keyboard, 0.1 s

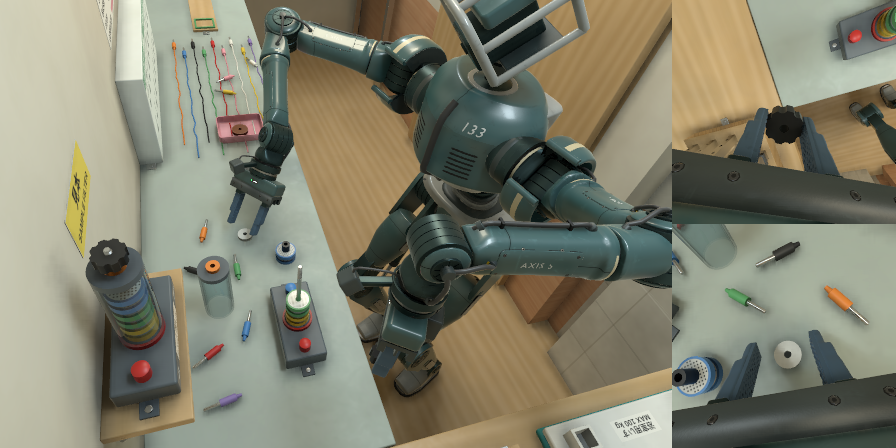R -140 812 709, -32 79 -52, -85 0 52, 54. L 121 599 296, -14 98 -14, 27 17 95, 35. Base. Camera 856, 7 74 66, 100 -9 0

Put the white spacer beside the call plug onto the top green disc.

L> x35
